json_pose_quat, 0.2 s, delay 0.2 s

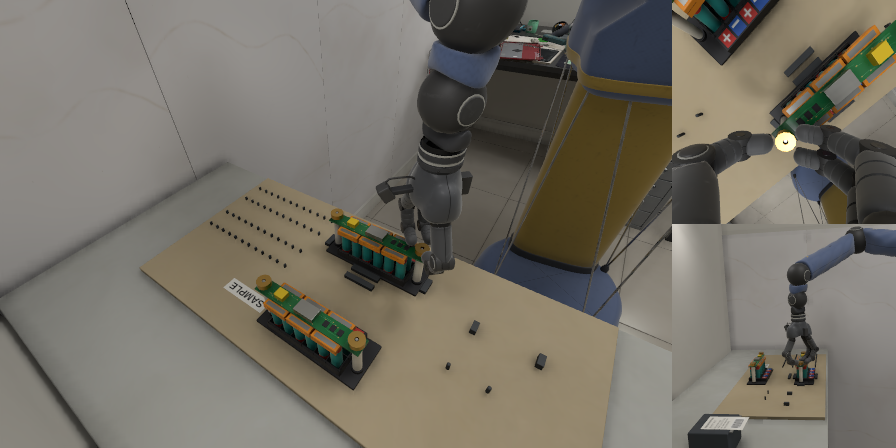R 742 -381 100, -1 0 -100, -82 -57 1, 24, tips 0 -24 159, 15 22 160, -15 23 160. Base. Camera 1147 -312 529, -64 -37 -67, -46 88 -5
{"arm": {"position": [0.742, -0.381, 0.100], "rotation": [0.003, 0.885, -0.466, -0.004], "gripper": 0.024, "thumb": [0.000, -0.024, 0.159], "index": [0.015, 0.022, 0.160], "middle": [-0.015, 0.023, 0.160]}, "base": [0.000, 0.000, 0.000]}

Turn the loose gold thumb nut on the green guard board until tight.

{"arm": {"position": [0.740, -0.380, 0.100], "rotation": [0.000, 0.995, -0.096, -0.003]}}
